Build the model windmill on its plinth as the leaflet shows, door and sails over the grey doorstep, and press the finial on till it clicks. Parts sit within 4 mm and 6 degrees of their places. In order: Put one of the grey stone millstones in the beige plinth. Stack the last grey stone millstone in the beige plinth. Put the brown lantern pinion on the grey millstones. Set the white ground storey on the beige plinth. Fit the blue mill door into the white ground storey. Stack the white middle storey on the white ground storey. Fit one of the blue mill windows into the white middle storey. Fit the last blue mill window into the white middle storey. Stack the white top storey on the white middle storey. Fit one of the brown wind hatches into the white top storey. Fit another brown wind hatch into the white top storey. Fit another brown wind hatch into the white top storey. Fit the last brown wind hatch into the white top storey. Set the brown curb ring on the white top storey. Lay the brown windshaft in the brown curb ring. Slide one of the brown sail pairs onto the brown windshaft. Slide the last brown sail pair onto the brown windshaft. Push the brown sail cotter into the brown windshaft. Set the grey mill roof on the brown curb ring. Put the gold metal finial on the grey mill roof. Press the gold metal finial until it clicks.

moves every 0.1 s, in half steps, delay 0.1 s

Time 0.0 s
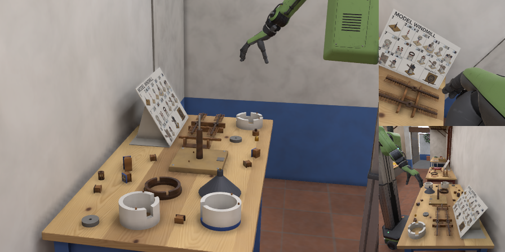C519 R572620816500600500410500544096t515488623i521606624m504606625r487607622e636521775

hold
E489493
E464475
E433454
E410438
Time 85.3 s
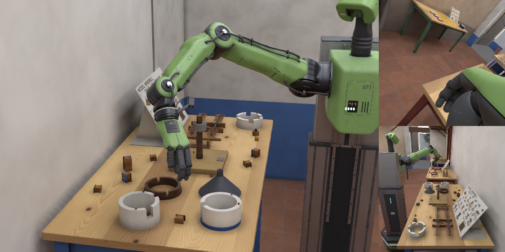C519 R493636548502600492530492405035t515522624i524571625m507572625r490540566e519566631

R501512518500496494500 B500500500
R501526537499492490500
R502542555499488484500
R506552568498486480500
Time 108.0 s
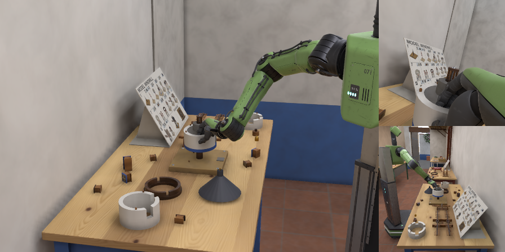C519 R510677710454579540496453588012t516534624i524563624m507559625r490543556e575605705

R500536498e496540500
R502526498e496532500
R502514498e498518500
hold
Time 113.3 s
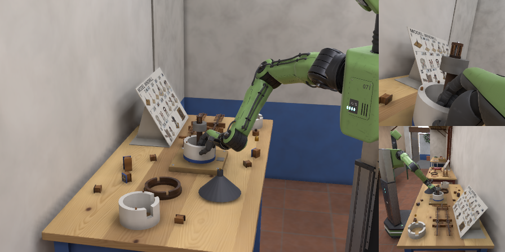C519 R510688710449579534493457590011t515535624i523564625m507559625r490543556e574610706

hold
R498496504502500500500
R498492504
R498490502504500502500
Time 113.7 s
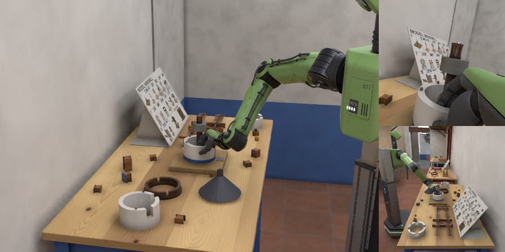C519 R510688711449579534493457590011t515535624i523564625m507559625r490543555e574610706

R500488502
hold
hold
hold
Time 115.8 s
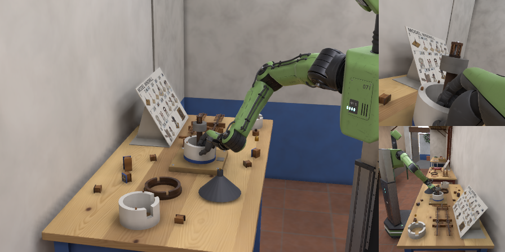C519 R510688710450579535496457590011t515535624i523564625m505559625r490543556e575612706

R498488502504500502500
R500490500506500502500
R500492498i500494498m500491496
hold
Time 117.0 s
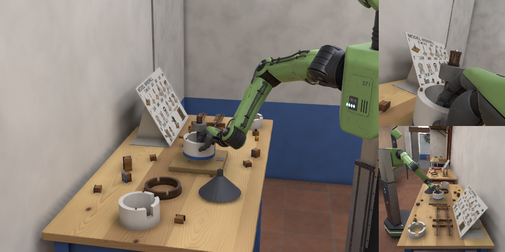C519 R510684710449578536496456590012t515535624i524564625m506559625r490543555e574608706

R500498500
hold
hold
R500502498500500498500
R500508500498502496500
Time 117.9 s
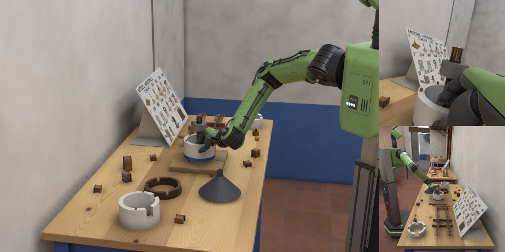C519 R509686711452580536496457590012t515535624i524564625m506559625r490543555e576611705

hold
hold
Rt502513496i499494498
hold
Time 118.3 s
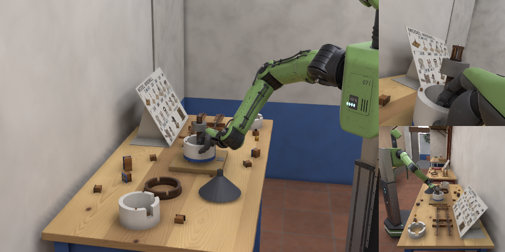C519 R509687710452580535496458591012t515535624i524564625m506559625r490543555e576611705

hold
hold
R502500500
R502502500500500498500
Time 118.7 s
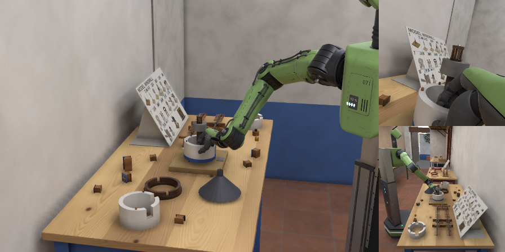C519 R509686710452580535496458591012t516535624i523564625m506559625r490543556e576611705

R500504500
R500502502498500500500
R500504502
hold
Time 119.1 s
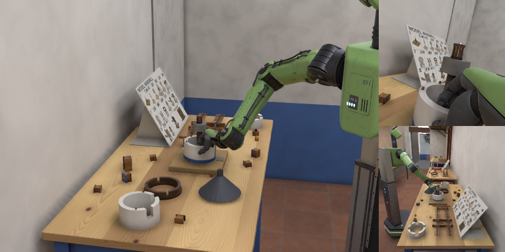C519 R509687711452581535495459591012t516535624i523564625m506559625r490543556e576612705

R500504500t499513496m500492496
R502504500498500498500
hold
R500502502
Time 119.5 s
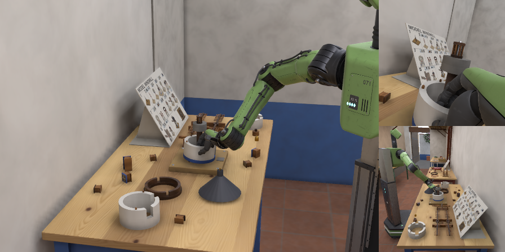C519 R510688710453581534495459591011t516535624i523564625m506559625r490543556e577612705

hold
hold
R500498504500500500500
R500494504502500500500
R500492502502500500500
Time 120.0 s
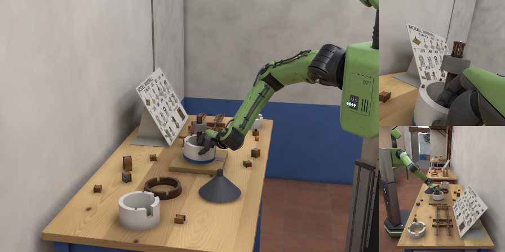C519 R510688710453581534495459591011t516535624i523564624m506559625r490543555e577612705

R500492500502500502500
hold
R502494498
hold
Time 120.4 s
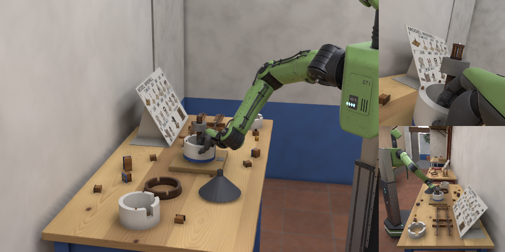C519 R509687711452581534496458591011t516535624i523564625m506559625r490543556e576611705

hold
hold
R500490500e500492500
R500480500e500482500
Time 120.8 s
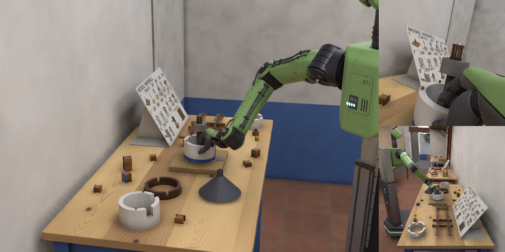C519 R509687711452580535496458591011t516535624i523564625m506559625r490543556e576611705

R502476500e500478500
R502484500
hold
hold
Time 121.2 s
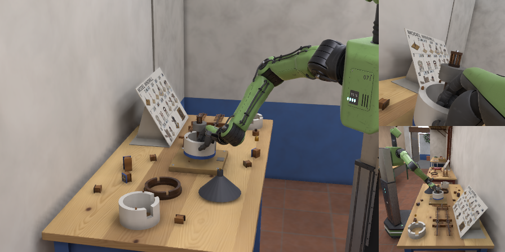C519 R510683711452580535496458591011t516535624i523564625m506559625r490543556e576608705

hold
hold
R502502498500496496500
R502508500498492494500
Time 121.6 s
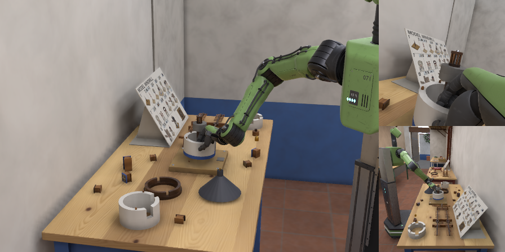C519 R509684711452581534495458591011t516535624i523564625m506559625r490543556e576608705

R502510500498490494500
R502508500498492494500
R502504500t498513495
R502500500500498498500
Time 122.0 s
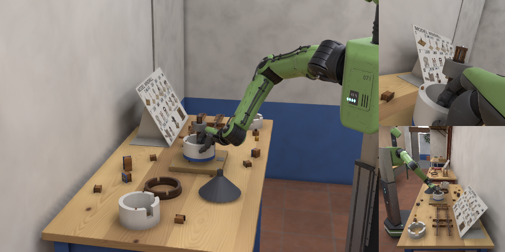C519 R510686711453583530488460591011t516535624i523564625m506559625r490543556e576606706

hold
R500498498500500500500
hold
hold
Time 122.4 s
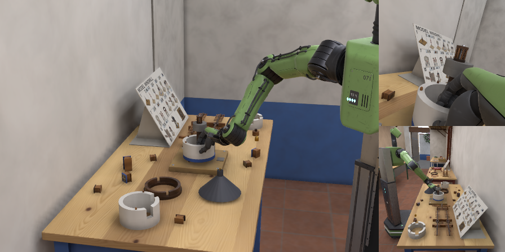C519 R510686710454583530487460591011t515535624i523564625m506559625r490543556e576606706

R500496500500504502500
R500496500502508502500
hold
R500498498500502500500
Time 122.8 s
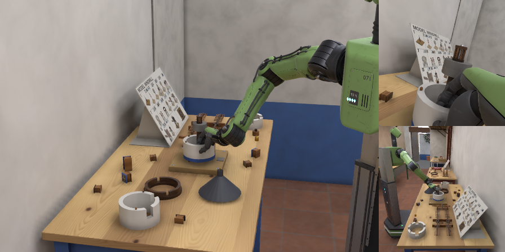C519 R510686711454583532491460591011t515535624i523564625m506559625r490543555e576608705

R500500500
R500502500
R500502500498500500500
R500502502
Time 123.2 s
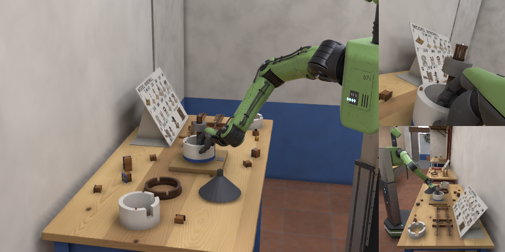C519 R510687711454583531491461591011t515535624i523564625m506559625r490543556e577609705

R500502502
R500504500500500498500
R500504500t501513496
R500502502500502500500
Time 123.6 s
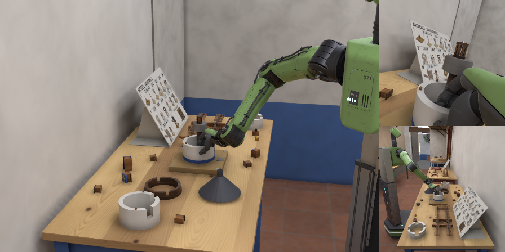C519 R510688711455584531491461592011t514535624i523563624m506559625r490543556e577609705

hold
R500500500500500500500
hold
hold
R500494500
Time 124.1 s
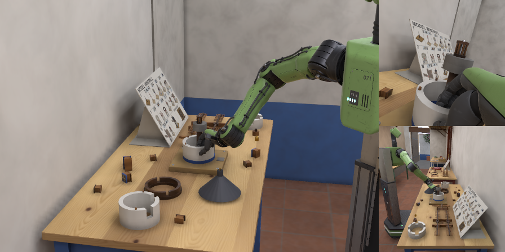C519 R510688711455584531491462592011t514535624i523563624m506559625r490543556e578610705

R500490500502500502500
R500488500502500502500
R500488500502500502500
R502492500502500500500
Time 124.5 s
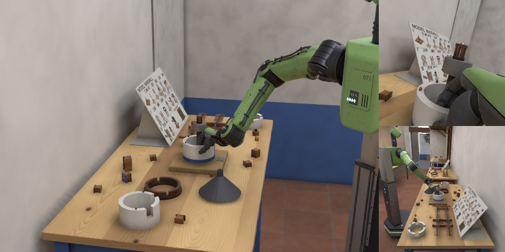C519 R509687711454583531491460591011t515535624i523563624m506559625r490543556e577609705

hold
hold
hold
R500498498500504500500
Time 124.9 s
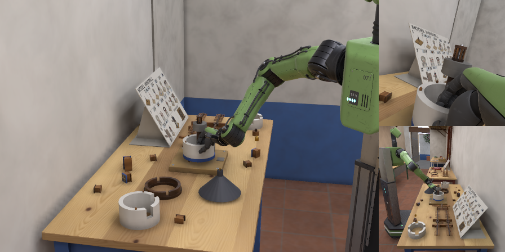C519 R510686711454583532491460591011t515535624i523563624m506559625r490543555e577608705

R500498496500506502500
R500496498500506502500
R500496498500506500500
R500498498500504500500
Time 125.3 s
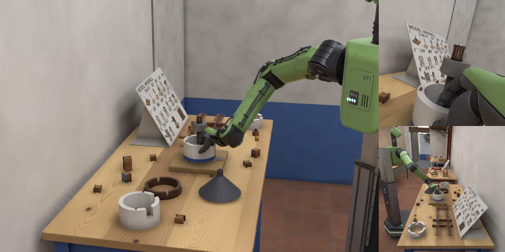C519 R509686711454582534495460592011t515535624i523563624m506559625r490543556e577610705

hold
hold
hold
R500496500
hold
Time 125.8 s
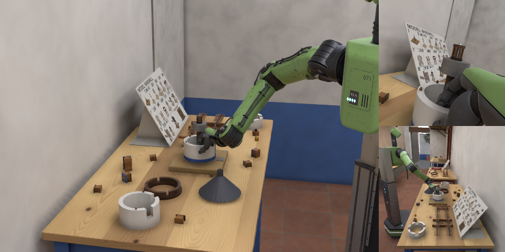C519 R509687710455582534496460592011t515535624i523563624m506559625r490543556e578612705

R500496502
Rt502513496
hold
hold
R502500500
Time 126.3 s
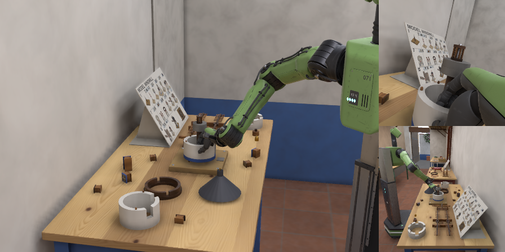C519 R509686711454582534496460592011t516535624i523564625m506559625r490543556e578611705

R502506500e500506500
R500512498e500512500
R500508498e496512500
hold
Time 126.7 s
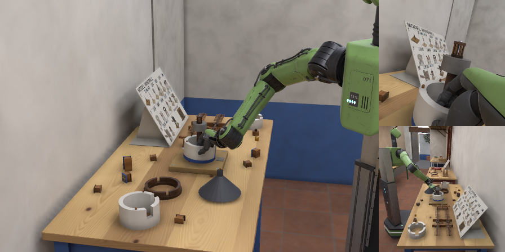C519 R509688711455582534496460592011t517535624i523564624m506559625r490543556e578613705

Rt499512496i499494498
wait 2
R500500502
R500492502e500490500
R500484502e498484500
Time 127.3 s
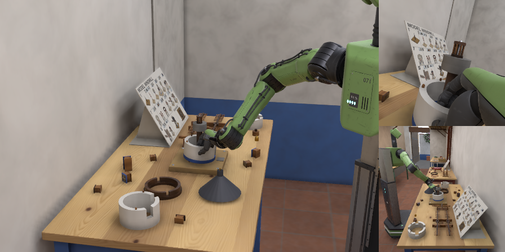C519 R509688711455582534496460592011t516535624i523564624m506559625r490543555e578613705

R500482500e498484500
hold
hold
hold
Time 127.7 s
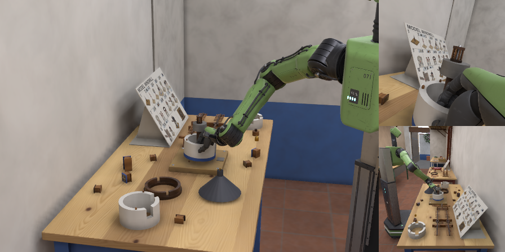C519 R509686711455583534496460592011t516535624i523564624m506559625r490543556e578611704

Rt498512496
hold
Rt499517494i500492498m499489495
Rt499519493i500491497m499488494
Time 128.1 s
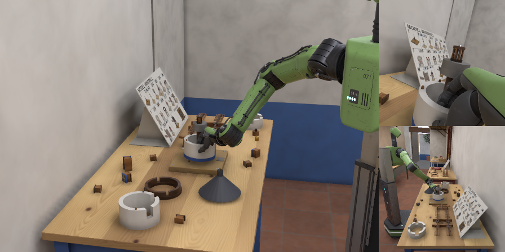C519 R509686711455583534496460592011t516535624i523564624m506559625r490543556e578611704

hold
Ri499491497
hold
hold
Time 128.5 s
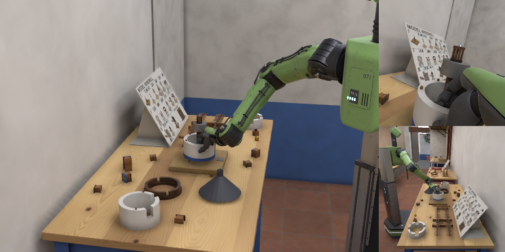C519 R509686711455583534496460592010t515535624i524563624m505559625r490543556e578611704

hold
hold
R502498502
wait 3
R500498498
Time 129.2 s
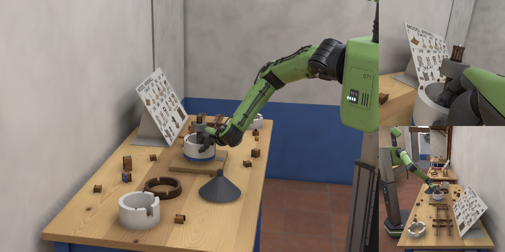C519 R509686711455583534496460592010t515535624i523563624m505559625r490543555e578611705

R500500496500498500500
R502502494
R502502494500498498500
hold
hold
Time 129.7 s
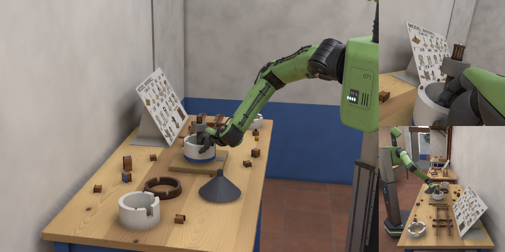C519 R510687710455583533495461592010t515535624i523563624m505559625r490543556e578611705

hold
R500500500500500502500
hold
hold
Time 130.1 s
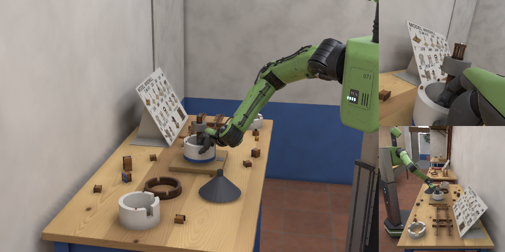C519 R509687710455583532495462592010t515535624i523563624m505559625r490543556e578611705

R500498500502502500500
hold
hold
hold
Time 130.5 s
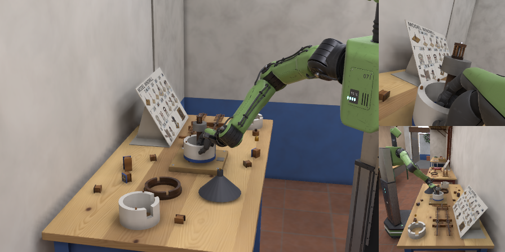C519 R509687710455583532496462592010t515535624i523563624m505559625r490543555e578612704

hold
hold
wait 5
R502500498
R502504498e500508500
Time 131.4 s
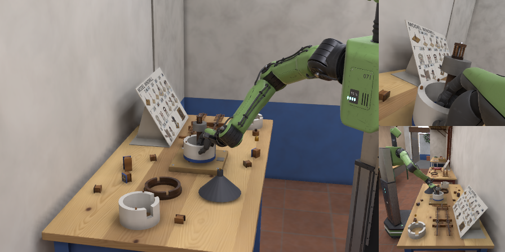C519 R509687710455583532496462592010t515535624i523563624m505559625r490543556e578612704

R500506498
R500502500
hold
hold
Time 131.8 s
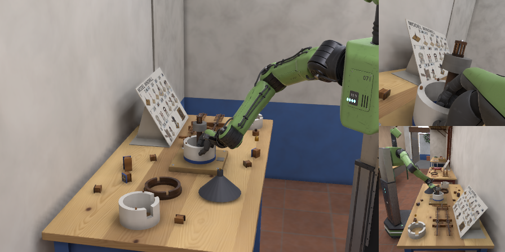C519 R509688710455583532496462592010t515535624i523563624m505559625r490543555e578613704

hold
hold
R500500500
R500500502500498500500
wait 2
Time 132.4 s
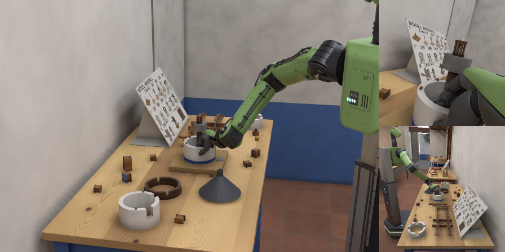C519 R509689710455584532495462592010t514535624i523563624m505559625r490543555e578613704

hold
R502498500
R502500500
hold
R500500500
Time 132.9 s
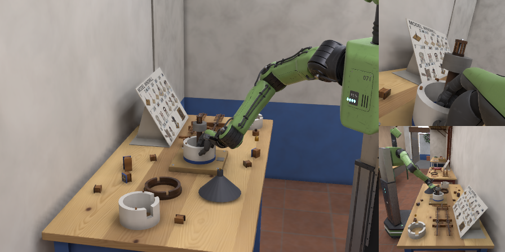C519 R509689710455584532495462592010t515535624i523563624m505559625r490543556e578612704

Rt501519493m500487493
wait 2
Rt500512496i499495498m500492496
Rt500502500i500499500m500499500
Rt500499500i500501500m499501500
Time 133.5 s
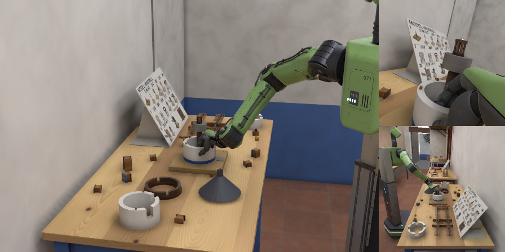C519 R509689710455584532495462592011t515535624i523563624m506559625r490543556e579613704

R500500500t500497500i500502500m499502500
Rt499496500i500503500m499503500
Rt499492500i500506500m500508500r500499502
Rt500491501i500509501m500509500r500499505
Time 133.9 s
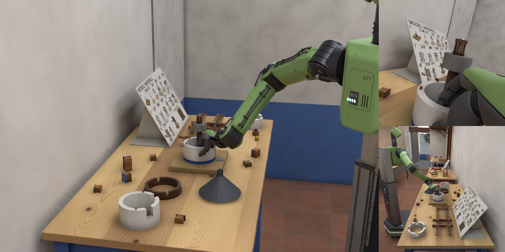C519 R510689710455584532495462592016t515532624i523566624m506562625r490543555e579613704

Ri500505501r500499505
R500500500i500501500m501503500r500499505
Rt500498500i500497500r500499505
Ri500498500r500499504
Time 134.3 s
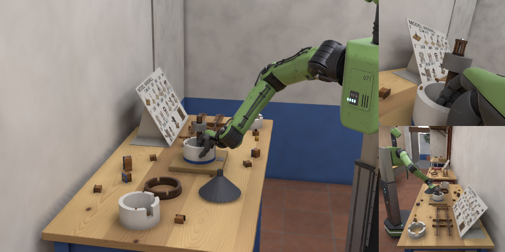C519 R509689710455584532495462592033t515524625i523573625m506571625r490542561e579613704

Rr500499503
Rr500499502
hold
R500498500
R502492498502498502500
R504484494506498504500
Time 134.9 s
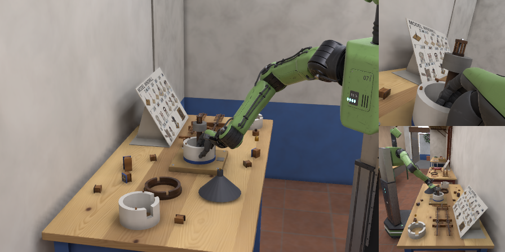C519 R509689710455584532495462592033t515523625i523571625m507571625r490540566e578612704

R508472490508498504500
R511466488510500504500
R510462490510500506500
R508472490508500504500
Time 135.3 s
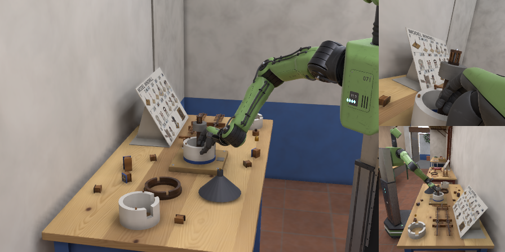C519 R511683709452580535495457590033t515523625i523571625m507571625r490540566e576608705

R504484494
hold
hold
R488498493502494496500
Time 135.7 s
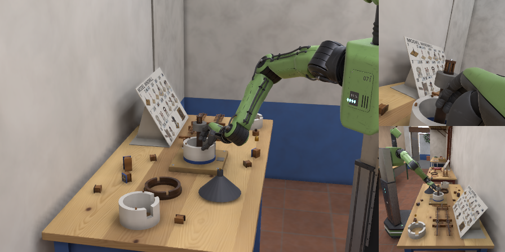C519 R512679708450578538496454589033t515523625i523571625m507571625r490540566e574605706

R477496485502488492500
R465494476503480486500
R457494470505474484500
R452490466505472482500
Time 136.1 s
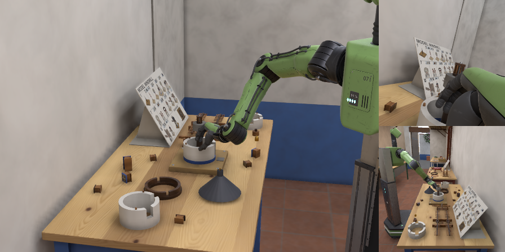C519 R508679705452580535486453587033t515523625i523571625m507571625r490540566e572604705

R452490462507470482500
R454490462507470482500
R456490460507470482500
R458490460507468484500
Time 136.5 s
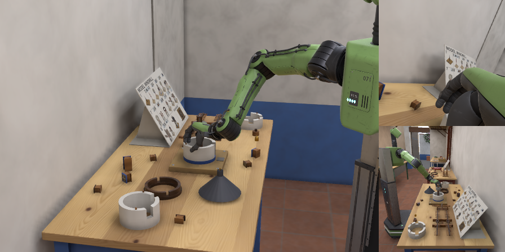C519 R498677697456585529461453579033t515523625i523571625m507571625r490540566e567600704

R460490458507468486500
R462492458507468486500
R466492456507468486500
R468492456507468486500
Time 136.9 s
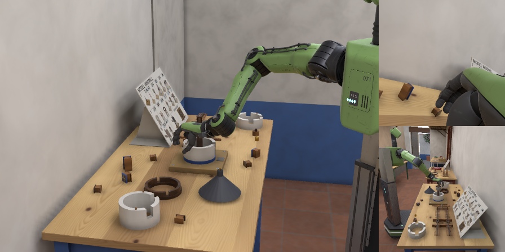C519 R489675688460589524439455565033t515523625i523571625m507571625r490540566e563597702

R472494455507468486500
R476494455507468488500
R480494455507466488500
R484498455509466488500
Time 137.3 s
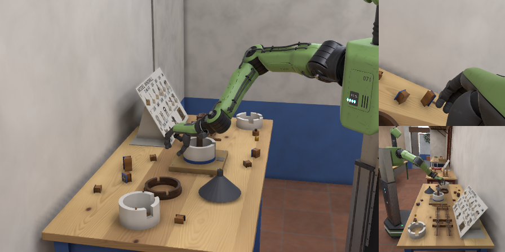C519 R484674678464591520421459546033t515523625i523571625m507571625r490540566e561595701

R488500455507468488500e494496498
R494502456506468490500e492492496
R498504456506466490500e494494498
R502508458506468490500e502504500
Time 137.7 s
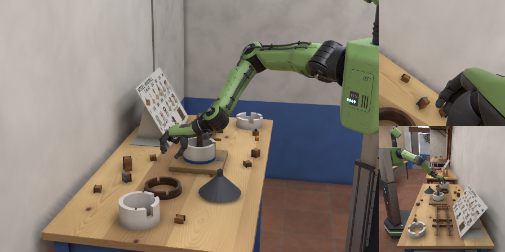C519 R482673668468593517409464522033t515523625i523571625m507571625r490540566e559593700

R504508464504472492500e506508502
R505508474502480494500
R505504482502486496500
R502502490
